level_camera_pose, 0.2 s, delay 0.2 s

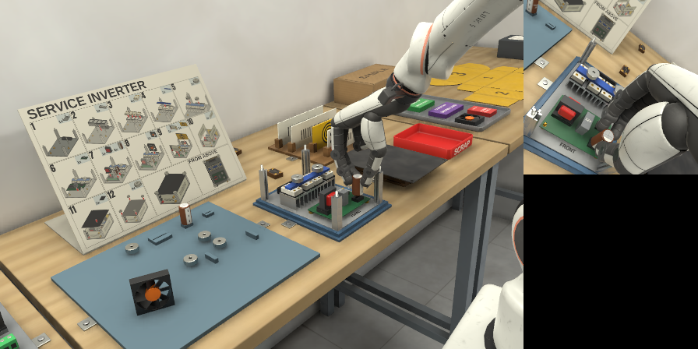R 161 443 922, -2 100 -2, -69 0 72, 11, tips 21 47 176, 34 80 178, 9 79 177, -14 61 79, -31 59 72. Base. Camera 512, -3 42 91, 100 7 0
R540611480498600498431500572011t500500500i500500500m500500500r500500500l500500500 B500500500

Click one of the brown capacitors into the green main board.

R540615480498600498431500572000t503528491i497484494m499488494l501500501
